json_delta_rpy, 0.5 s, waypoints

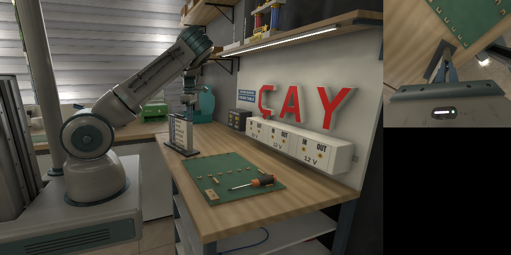R 432 409 1090, 0 0 -100, -58 -81 0, 7. Base. Camera 193 -512 1285, 25 93 -25, 96 -27 -2

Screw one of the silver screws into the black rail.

{"arm": {"position": {"x": -0.1, "y": 0.4, "z": 0.3}, "rotation": {"roll": -0.2, "pitch": -0.4, "yaw": -65.3}, "grip": 0.00}, "base": {"forward": -0.1, "left": 0.0, "turn_left": 0.1}}
